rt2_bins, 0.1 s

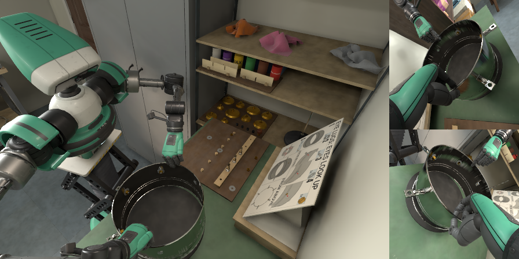R 438 -336 152, 14 0 -99, -3 100 0, 0, tips 18 40 106, 19 54 109, 7 45 63, -10 42 56, -22 42 51. L 424 -29 171, 18 1 -98, -4 100 0, 0, tips 15 -42 124, 17 -53 126, 6 -45 63, -10 -43 56, -22 -42 51. Base. Camera 656 -499 833, -22 70 -68, 95 30 0

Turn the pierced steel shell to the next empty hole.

0 136 129 128 128 128 141 254 128 128 128 128 128 128 128 128 128 128 128 128 128 128 128 120 126 128 128 128 141 255 128 128 128 128 128 128 128 128 128 128 128 128 128 128 128 128 128 128
